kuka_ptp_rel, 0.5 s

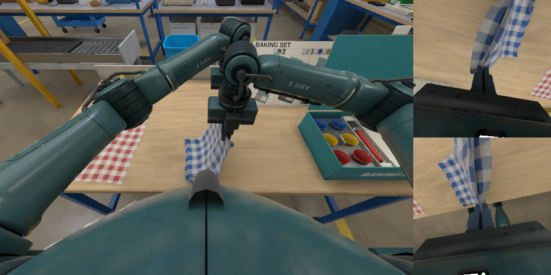R joints 79 27 -76 112 -95 100 -95, 384 -56 201, 0 3 -100, -3 -100 -3, 4. L joints 78 -9 -64 53 -116 104 55, 527 -69 200, -2 -1 -100, 2 100 -1, 2. Torso joints 424. Base. Head 0 52. Camera 105 0 545, 62 0 -78, 0 -100 0

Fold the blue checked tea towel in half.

R: PTP_REL {A1 9.06, A2 4.28, A3 1.67, A4 -2.37, A5 9.48, A6 2.61, A7 -6.39}
R: GRIP(1.0)
L: PTP_REL {A1 12.19, A2 -9.02, A3 -2.14, A4 -19.24, A5 6.99, A6 -0.84, A7 -4.94}
L: GRIP(0.0)
SET_torso({t1 1.1})
